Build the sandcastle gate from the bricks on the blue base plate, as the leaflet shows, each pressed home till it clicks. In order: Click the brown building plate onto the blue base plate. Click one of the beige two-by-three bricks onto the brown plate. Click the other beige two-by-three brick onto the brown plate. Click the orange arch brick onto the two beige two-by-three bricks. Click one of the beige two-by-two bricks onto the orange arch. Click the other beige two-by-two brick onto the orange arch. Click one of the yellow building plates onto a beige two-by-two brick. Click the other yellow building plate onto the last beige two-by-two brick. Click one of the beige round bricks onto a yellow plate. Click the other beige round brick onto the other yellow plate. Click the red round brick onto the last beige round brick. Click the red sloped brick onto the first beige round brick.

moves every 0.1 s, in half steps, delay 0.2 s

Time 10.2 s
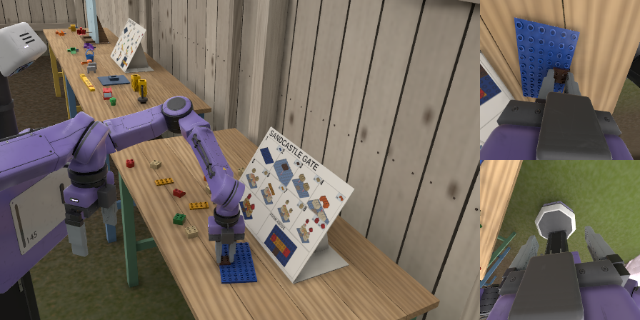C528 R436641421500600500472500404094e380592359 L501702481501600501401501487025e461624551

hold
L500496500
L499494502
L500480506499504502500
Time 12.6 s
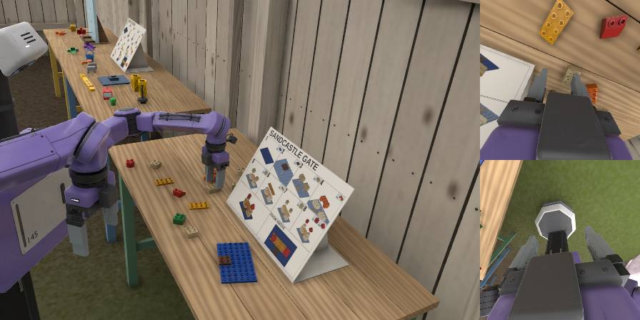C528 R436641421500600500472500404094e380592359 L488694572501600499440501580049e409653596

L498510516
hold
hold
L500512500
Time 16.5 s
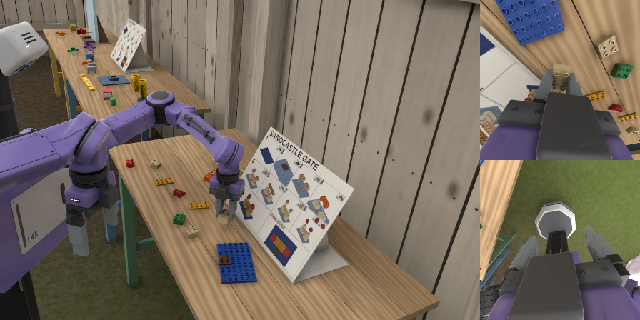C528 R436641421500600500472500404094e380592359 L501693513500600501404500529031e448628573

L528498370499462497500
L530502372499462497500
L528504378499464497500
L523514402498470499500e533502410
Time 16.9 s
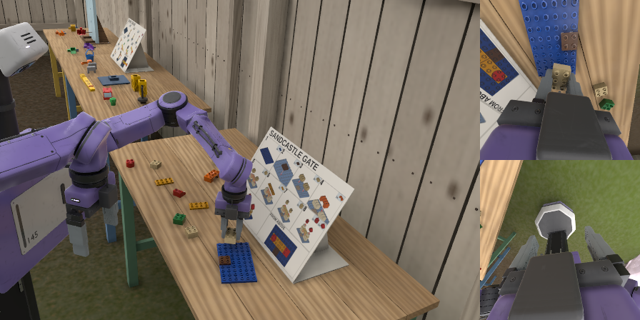C528 R436641421500600500472500404094e380592359 L505693493500600501400500509031e457623559

L517522430498476499500
L511524464
L507518486
L503512497
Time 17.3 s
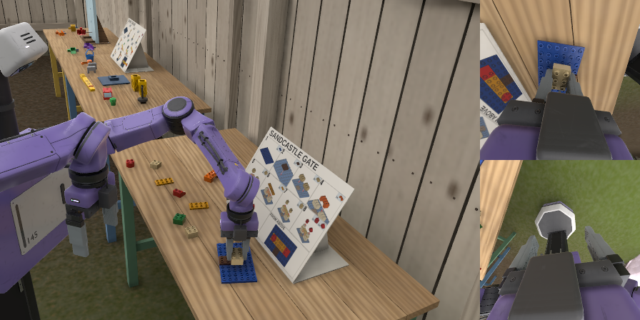C528 R436641421500600500472500404094e380592359 L510696473500600501401500488031e464623540

hold
L500502500
hold
hold
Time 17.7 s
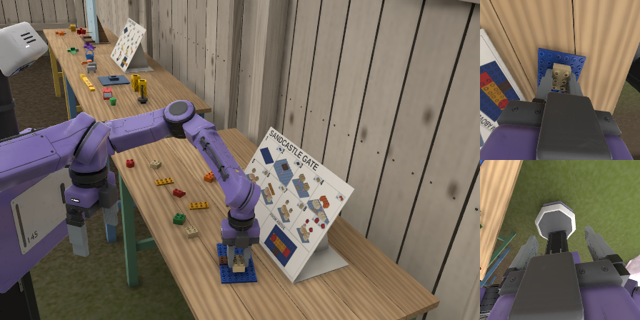C528 R436641421500600500472500404094e380592359 L510698472500600500401500487031e464623540

L502508501
L504514501500498500500
L502518501
L502512501
hold
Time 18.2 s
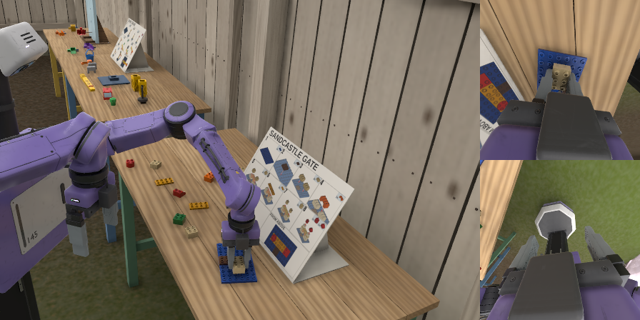C528 R436641421500600500472500404094e380592359 L510699472500600500401500487031e464624539

L497504501
hold
hold
L500502500
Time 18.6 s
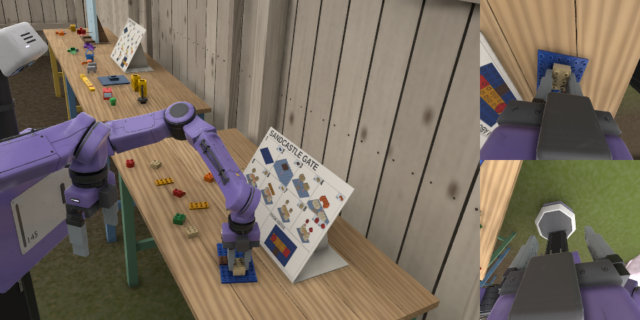C528 R436641421500600500472500404094e380592359 L510701472500600500401500487031e465624539

L500504500
L500510500
L500514500
L500520500
L500526500
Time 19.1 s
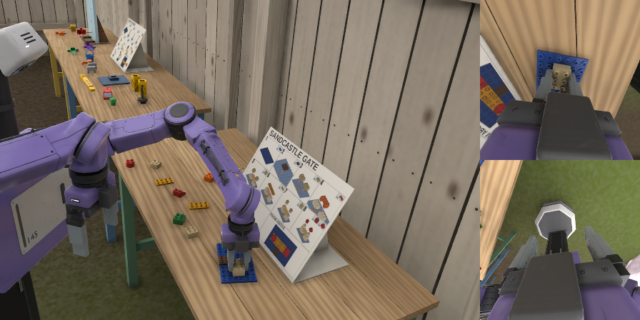C528 R436641421500600500472500404094e380592359 L510701472500600500401500487031e465624539

hold
hold
hold
hold
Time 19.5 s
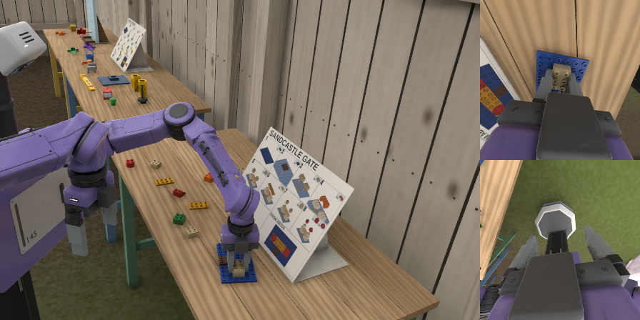C528 R436641421500600500472500404094e380592359 L510702472501600500401501487031e465625539

L500510500
L500502500500500500518
L500500500
L500496500500500500500
hold
L499494502
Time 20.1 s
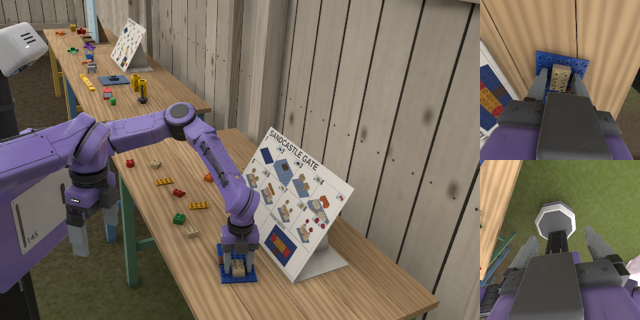C528 R436641421500600500472500404094e380592359 L510703472501600500401501487049e465625539

L502480501
L500462506e494488511
L495460526500498500500e489488530
L486470555500494500500
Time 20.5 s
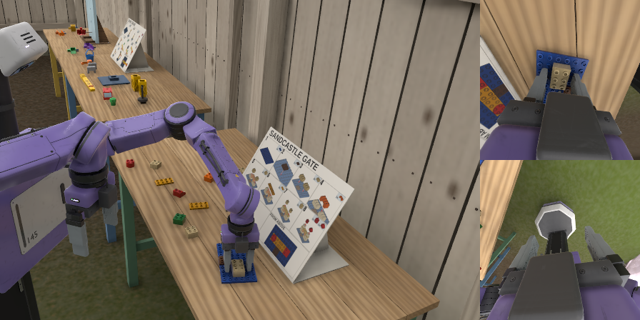C528 R436641421500600500472500404094e380592359 L510700472501600500401501487049e464623540

L480488589500492500500
L476496613500490500500
L470500628500490500500e451508610
L467502631501488503500e442516613
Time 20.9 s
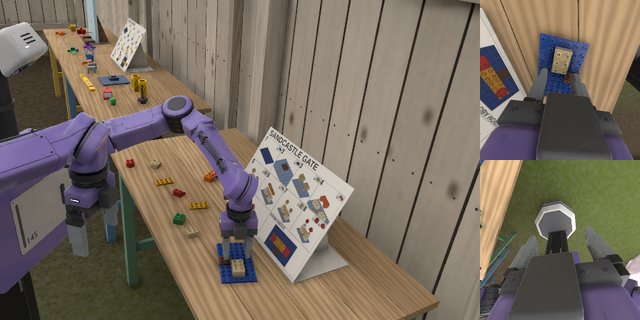C528 R436641421500600500472500404094e380592359 L509695480501600500401501484049e461622548

L466500633501488503500e435524608
L466498633501488503500e426530603
L465494632502488501500
L462492633502488501500
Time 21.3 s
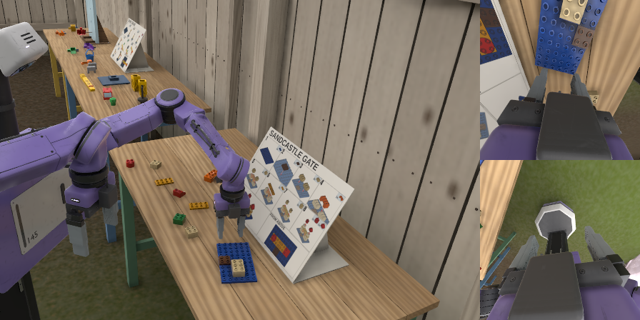C528 R436641421500600500472500404094e380592359 L503696503501600500403501477049e452624568

L464492634502488501500
L465492632501490503500
L468494633502490501500
L470496634502490501500
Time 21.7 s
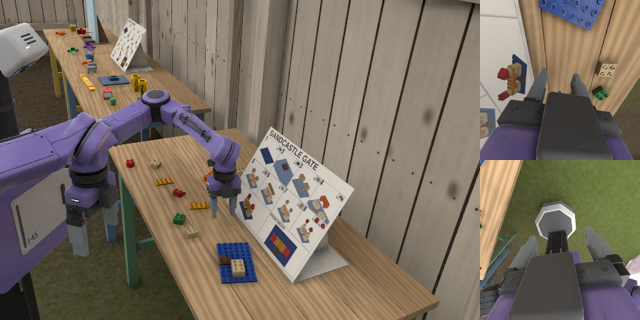C528 R436641421500600500472500404094e380592359 L496694529501600499405501469049e432635588

L476498636502488501500
L480500635501488503500
L486504638501488503500
L490506639502488501500e446542508
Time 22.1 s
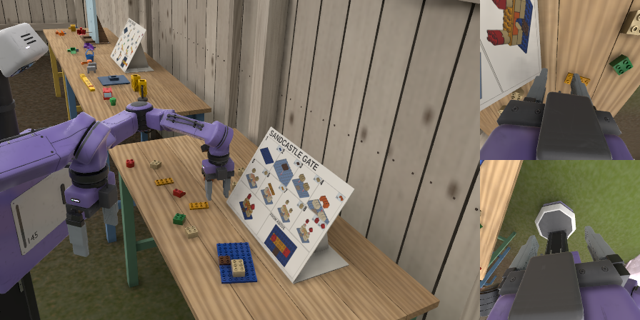C528 R436641421500600500472500404094e380592359 L491693553501600499407501463049e417650595

L491508640504488501500e458532504
L494506638504488501500
L498504638502488501500
L500502639502488501500
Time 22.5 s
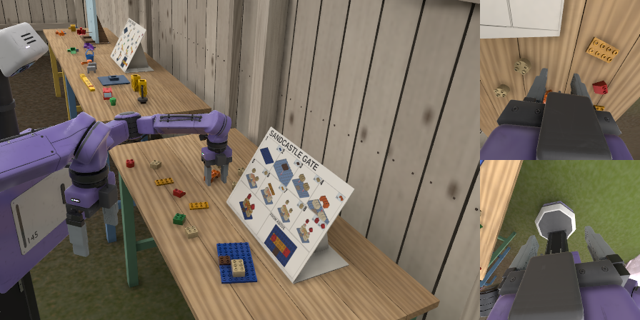C528 R436641421500600500472500404094e380592359 L490694574501600499409500458049e410656596

L500500639502488501500
L500498639502488501500
L501496637503488499500
L501498630503490499500
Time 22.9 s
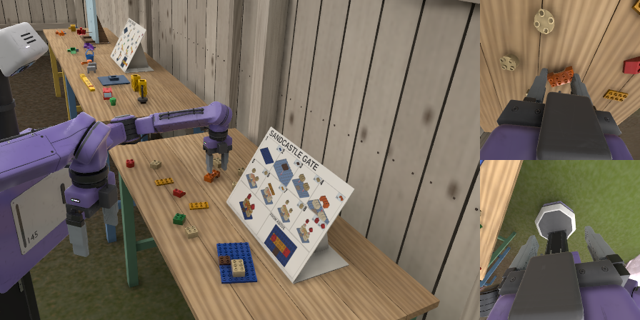C528 R436641421500600500472500404094e380592359 L489695601500600499413499450049e408658596

L501506607503490499500
L503512580
L501512545
L501506522
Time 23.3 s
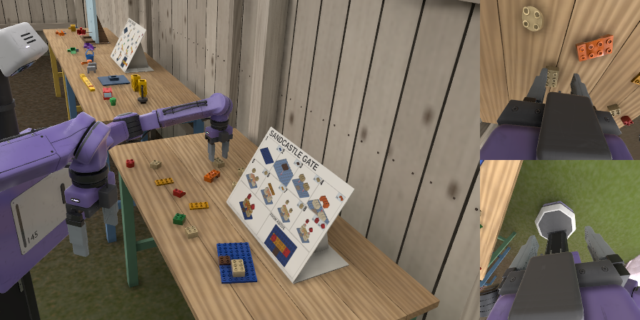C528 R436641421500600500472500404094e380592359 L489695622500600499417500445049e411655595

Le504506499
L501498503502498501500
L500498500
hold
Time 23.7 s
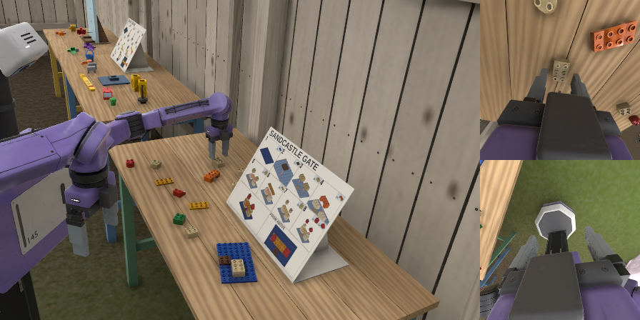C528 R436641421500600500472500404094e380592359 L489696626500600500417500444049e412655595

hold
L499512497
L499524497
L499534497
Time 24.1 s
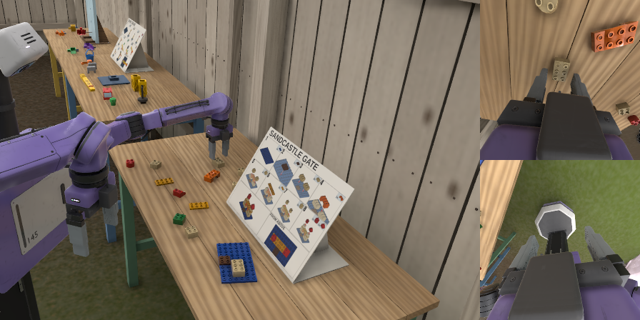C528 R436641421500600500472500404094e380592359 L489696626500600500417500444049e412655595

L501534498
L500526500
L500518500
L500510500
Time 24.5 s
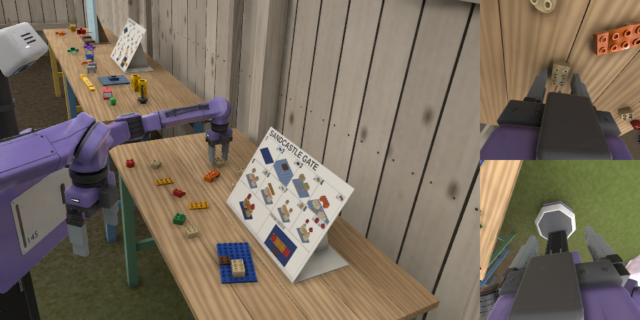C528 R436641421500600500472500404094e380592359 L489702625500600500417500444049e412656595

hold
hold
L500498500500500500460
L500498500500500500460
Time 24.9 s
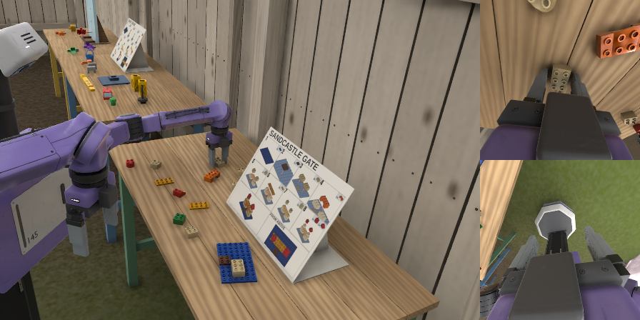C528 R436641421500600500472500404094e380592359 L489704625500600500417500444049e411657595

L500498500500500500460
hold
hold
L501500498
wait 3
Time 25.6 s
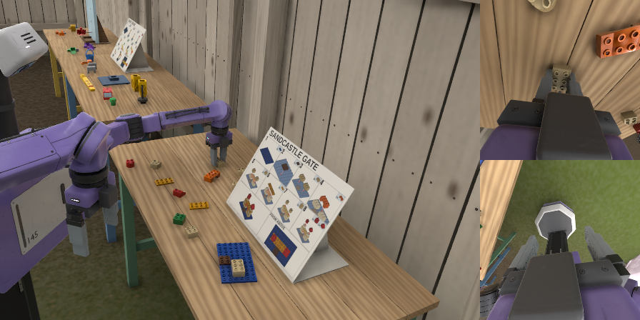C528 R436641421500600500472500404094e380592359 L489704625500600500417500444031e412657595

L498478493500502500500
L499460480500504500500
L498452448500508500500
L499464416500510500500
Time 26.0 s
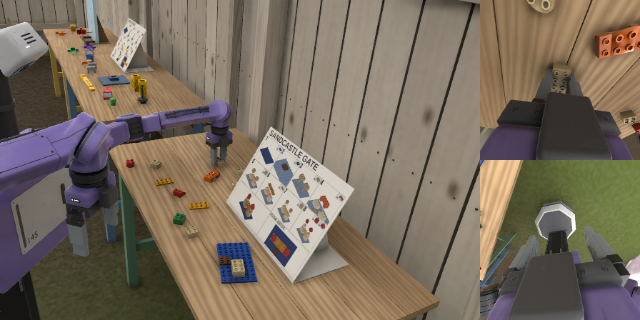C528 R436641421500600500472500404094e380592359 L489701624500600500417500445031e411657595

L499482387500512500500
L497494373497512501500e483516500
L496502364497512501500
L497502363497512501500
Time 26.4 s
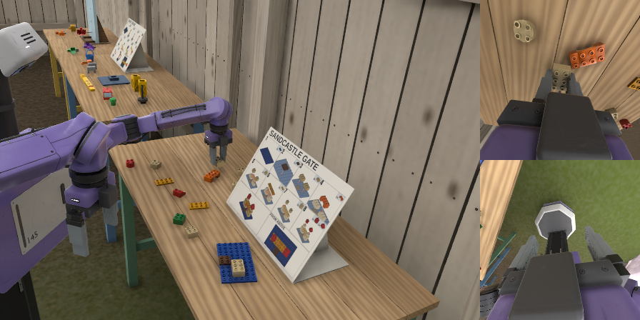C528 R436641421500600500472500404094e380592359 L489696607501600501413501450031e408658595

L499500363497514501500
L499494363497514501500
L503490365497514501500
L505486363500512500500
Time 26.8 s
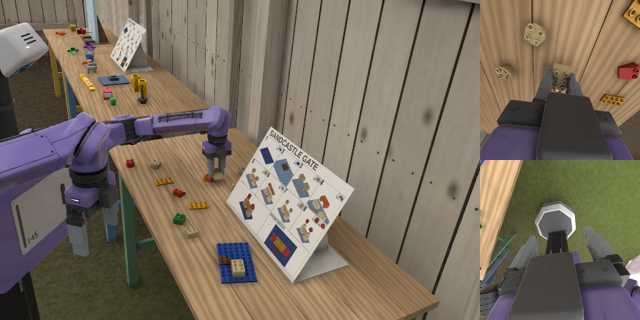C528 R436641421500600500472500404094e380592359 L489696583500600501410501457031e408658596

L510486363500512500500
L512488364498512499500
L518492364497514501500
L522496365497514501500
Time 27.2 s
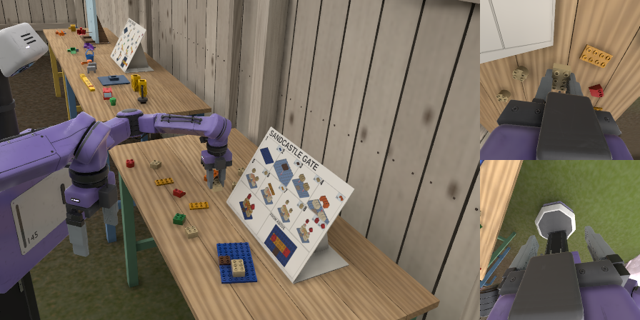C528 R436641421500600500472500404094e380592359 L490694563500600501407501463031e413653595

L528502365497514501500
L532504367498512499500
L535504368498512499500
L537504369498512499500
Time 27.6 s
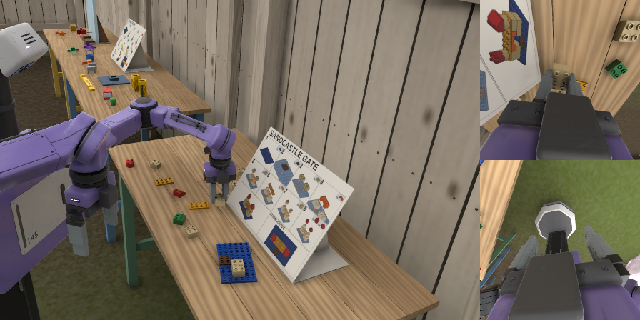C528 R436641421500600500472500404094e380592359 L495693536499600501404500472031e430637589

L539502370498514499500
L540502368498514499500
L539500370499512497500
L537504377499512497500
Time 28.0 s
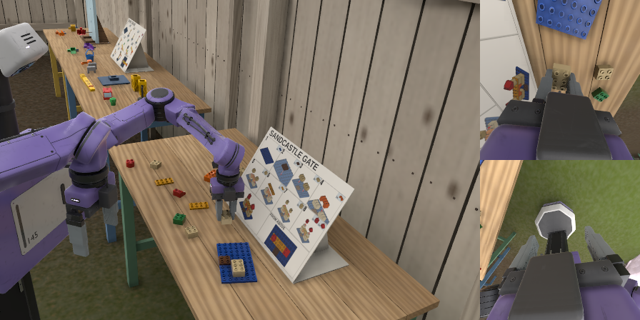C528 R436641421500600500472500404094e380592359 L501694516499600501402500479031e443627579

L529510398499510497500
L522518423498508499500
L514520456
L507518481
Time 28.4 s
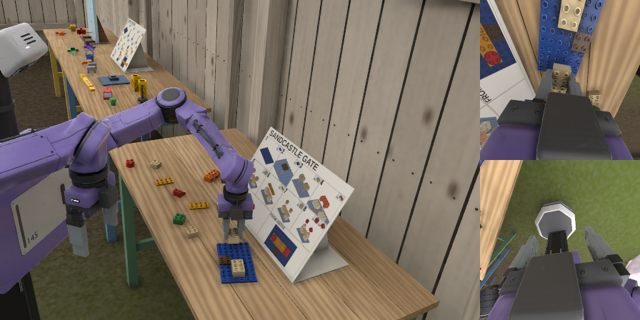C528 R436641421500600500472500404094e380592359 L507695494500600501401500486031e457621558

L501512496
L500506500
hold
hold
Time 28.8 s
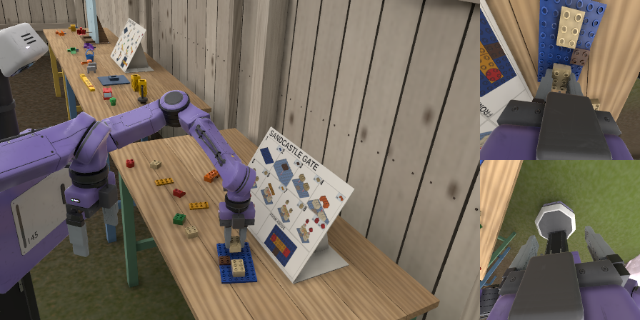C528 R436641421500600500472500404094e380592359 L507698492500600500401500487031e458622556

hold
L501508503
L502514505e502512505
L502518505
L501512503
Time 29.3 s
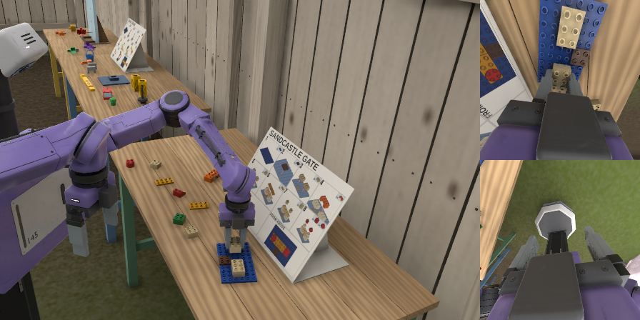C528 R436641421500600500472500404094e380592359 L508699492500600500401500487031e458622556

L501506498
L499504497
hold
L498502499
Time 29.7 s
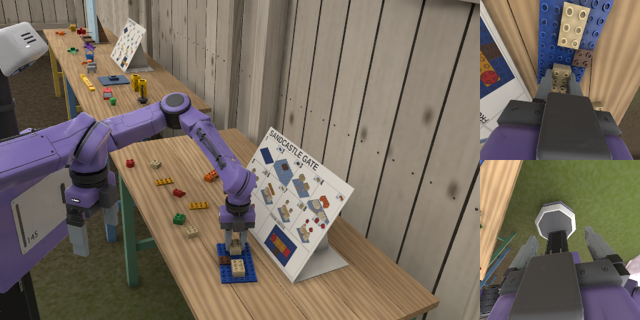C528 R436641421500600500472500404094e380592359 L508701492500600500401500487031e458623556

L498502499
L498504499
L500508500
L500514500
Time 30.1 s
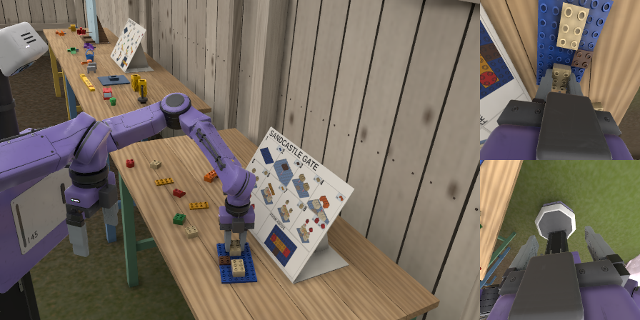C528 R436641421500600500472500404094e380592359 L508701492500600500401500487031e459624556

L500520500
L500526500
hold
hold
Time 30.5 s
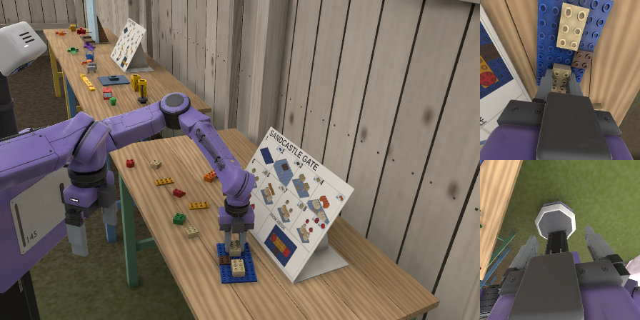C528 R436641421500600500472500404094e380592359 L508702492501600500401501487031e459624556

hold
L500510500
L500502500499500502518
L500500500
L500496500500500500500
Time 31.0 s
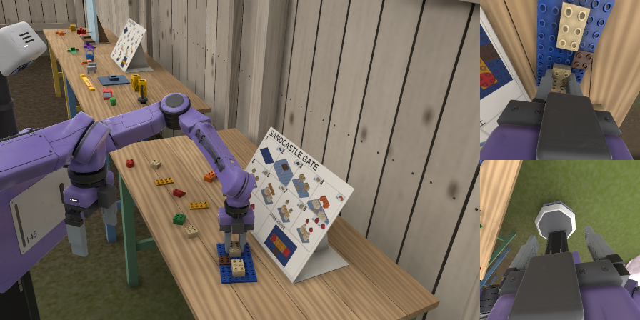C528 R436641421500600500472500404094e380592359 L508703492500600500401500487048e459624556

hold
L500494500
L500480500
L501462504
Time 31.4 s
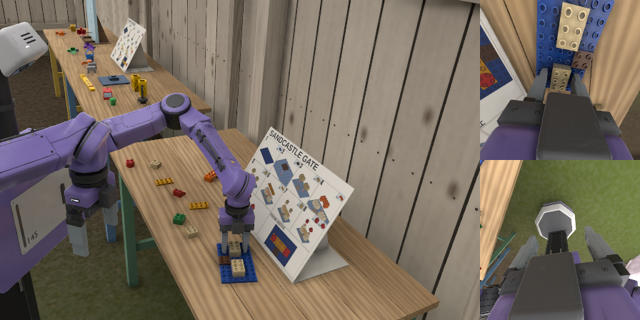C528 R436641421500600500472500404094e380592359 L508702492500600500401500487049e459624556

L495456519500504500500
L491462542500508500500e477498540
L484476573500514500500e463512565
L479484597500518500500e451522582
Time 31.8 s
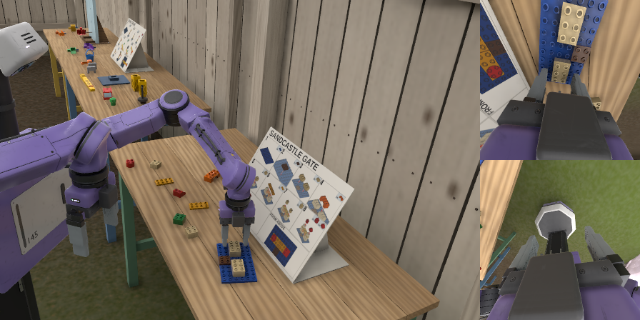C528 R436641421500600500472500404094e380592359 L507696495500600500401500489049e456621559

L475490614500520500500
L473494620500522500500
L474498625502522501500
L474500625502522501500
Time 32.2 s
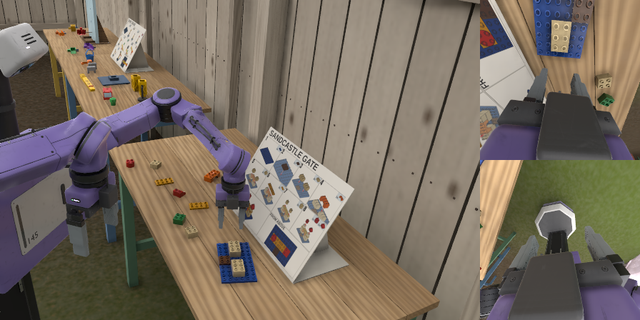C528 R436641421500600500472500404094e380592359 L504693511501600500400501498049e449624571

L474500625502522501500
L474500625502522501500
L474502625501522503500
L473502626501522503500
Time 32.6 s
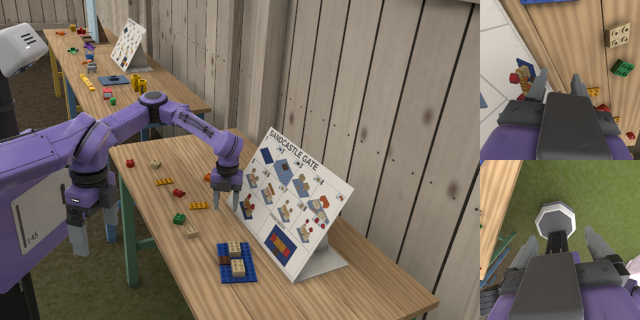C528 R436641421500600500472500404094e380592359 L499693533501600500401501512049e436632585

L475502627502522501500
L475500627502522501500
L473500626502522501500e436552517
L474500625502522501500e438550511
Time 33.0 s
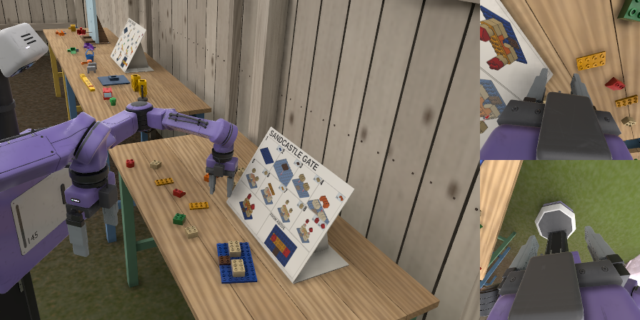C528 R436641421500600500472500404094e380592359 L494693558500600499404501527049e419648594

L473500626502522501500e444542507
L474500625502520501500
L474502623502520501500
L475508614502520501500
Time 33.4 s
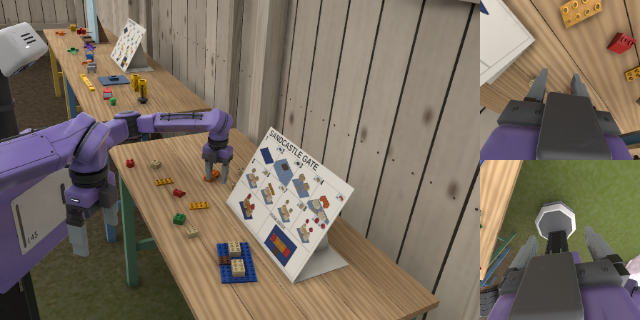C528 R436641421500600500472500404094e380592359 L489693579500600499408501540049e408656596

L482516591502516501500
L487520565502512501500
L493516536
hold
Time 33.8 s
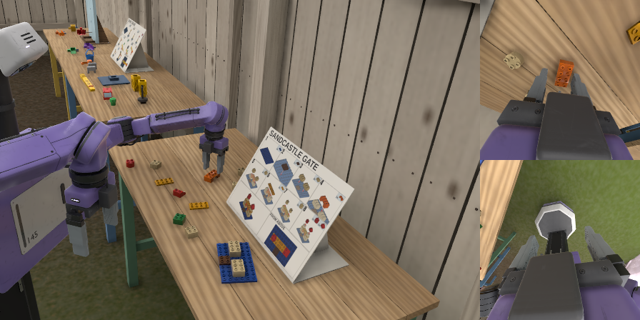C528 R436641421500600500472500404094e380592359 L486695595500600499413500548049e404660596

hold
hold
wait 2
L501512498500502500500
L499524497
